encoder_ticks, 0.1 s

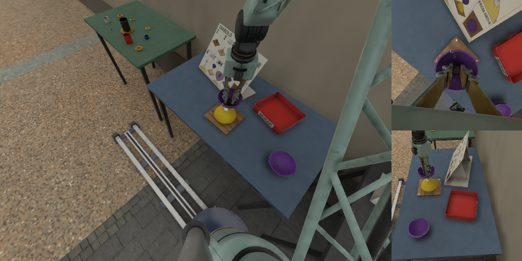R joints -48 35 113 0 32 -169, 502 517 167, 0 0 -100, 60 -80 0, 24. Torso joints 147. Camera 24 258 758, 33 35 -88, 73 -68 0
1506,2450,3328,2048,2416,124,24,147

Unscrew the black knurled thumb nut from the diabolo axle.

1506,2450,3328,2048,2415,124,35,147
